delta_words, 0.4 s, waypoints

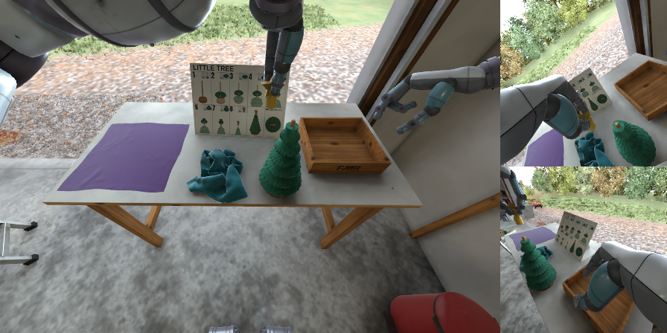R 394 299 402, -44 86 -24, -49 -1 87, 30, tips 22 23 154, 22 93 155, 9 54 93. L 56 184 379, -2 100 6, -6 6 -100, 5, tips 21 -43 152, 30 -70 154, 6 -68 154. Base. Head 0 52. Camera 566, 0 78 62, 100 0 0

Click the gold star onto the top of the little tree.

R left 1 tipaway 0 open 1t500499500i500500500m500500500 L right 28 down 2 near 16 ccw 2 tipright 1 close 5t505469488i498520491m501512494 E496496
